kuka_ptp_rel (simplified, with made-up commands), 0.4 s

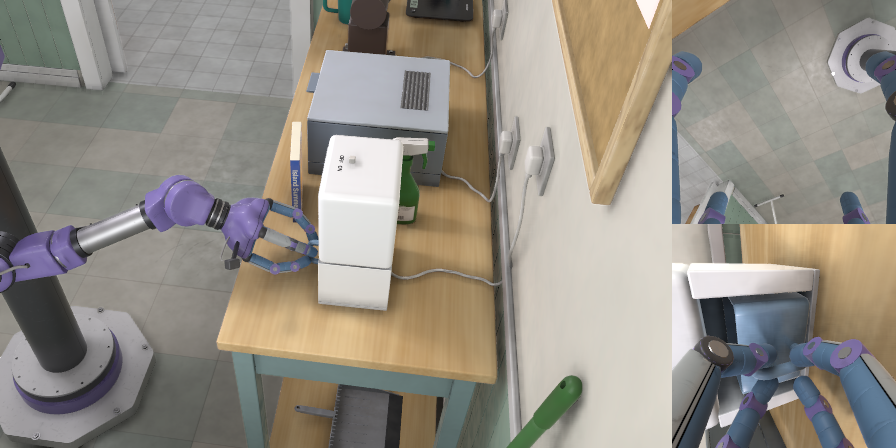R joints 10 17 100 13 -57 -99, 751 -414 60, 87 -21 -44, -14 76 -64, 32, tips 0 -23 179, 22 0 179, 0 28 179, -22 0 179. L joints -1 137 118 -70 81 -93, 444 406 301, 0 0 -100, 0 -100 0, 195, tips 0 110 179, 110 0 179, 0 -110 179, -110 0 179. Camera 646 -1337 1074, 12 69 -71, 99 -16 2

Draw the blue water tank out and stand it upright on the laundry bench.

R: PTP_REL {A1 0.19, A2 -0.10, A3 -0.20, A4 -0.04, A5 0.03, A6 -0.11}
R: GRIP(16.8)
R: SET_thumb({thumb_x 0.0, thumb_y 3.5, thumb_z -0.3})
R: SET_index({index_x -3.2, index_y 0.0, index_z -0.3})
R: SET_middle({middle_x 0.0, middle_y -6.9, middle_z -0.3})
R: SET_ring({ring_x 3.4, ring_y 0.1, ring_z -0.2})
